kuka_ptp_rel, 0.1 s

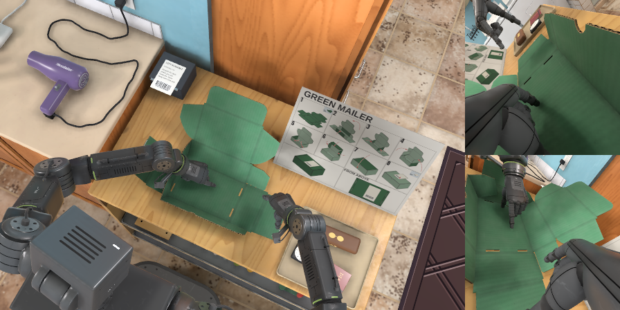R joints 25 63 -46 104 85 -44 -23, 450 -238 866, -8 15 -98, 69 72 5, 60, tips 13 -10 103, 13 88 104, 5 36 62, -8 34 55, -18 33 50. L joints 38 27 -66 88 61 -50 -37, 465 10 790, 11 1 -99, -15 99 0, 63, tips 12 12 102, 13 -90 103, 5 -37 62, -8 -34 55, -18 -33 50. Torso joints 773. Base. Camera 86 -252 2230, 33 13 -94, 41 -91 2

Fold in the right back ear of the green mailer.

R: PTP_REL {A1 3.71, A2 -4.42, A3 -0.50, A4 -8.82, A5 1.79, A6 -4.76, A7 -6.35}
R: GRIP(60.0)
L: GRIP(48.0)
